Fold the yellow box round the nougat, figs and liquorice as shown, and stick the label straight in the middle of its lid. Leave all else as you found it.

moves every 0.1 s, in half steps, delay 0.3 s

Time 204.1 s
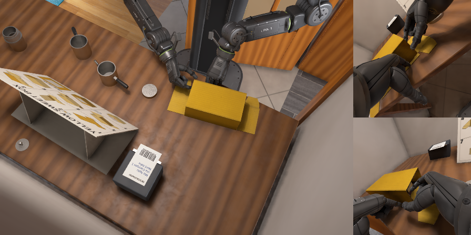C565 R522731390585546474471500404019t513518605i513561605m505537562r492534555l482533550e454687482 L539742399499600499548501588061t512510603i512409603m505463562r491466555l482467550e623690442

Rt501512498i501491498m500500498r500500498l500500499
Rt500502500i500499500m500501500r500501500l500499500
Rt500507499i500494499m500500499r500500499l500500499
Rt499494501i499506501m500500502r500500501l500500501 Li501504502
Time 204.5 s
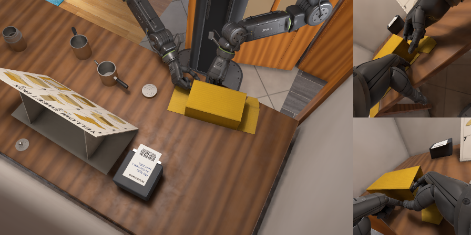C565 R523732390585546474471500404013t513521604i513557604m505536562r492534555l482533550e455688482 L539742399499600499548501588061t512510603i512410603m505463562r491466555l482467550e623690442

Rm500500501
R499500498
hold
Li502504501
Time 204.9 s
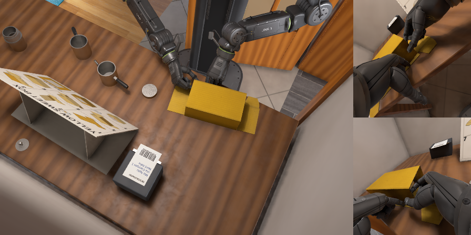C565 R523732390585546474471500404009t513524604i513555604m505536562r492534555l482533550e455688482 L539742399499600499548502588061t512510603i512410603m505463562r491466555l482467550e623690442

Li502504502
Li502505502
hold
hold
